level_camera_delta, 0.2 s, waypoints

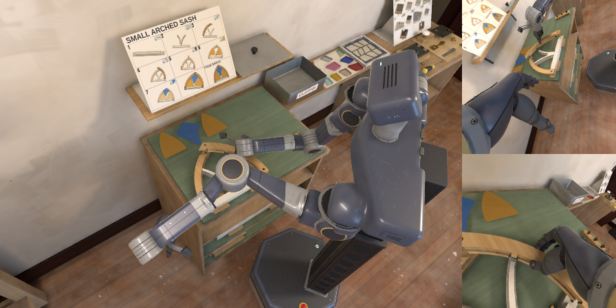R 82 1218 891, -22 97 10, 40 0 92, 26, tips 16 26 126, 22 67 128, 4 66 129, -10 40 66, -22 39 60. L -143 1035 389, 0 100 -1, -27 -1 -96, 96, tips 15 12 123, 21 -106 124, 4 -106 125, -13 -107 122, -28 -104 102. Base. Camera 1314, 3 81 58, 100 -4 0

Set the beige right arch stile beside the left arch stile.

R500513499500502500485t500517496i499492498m501490497r500500500l501500500 L500500500 B500500500
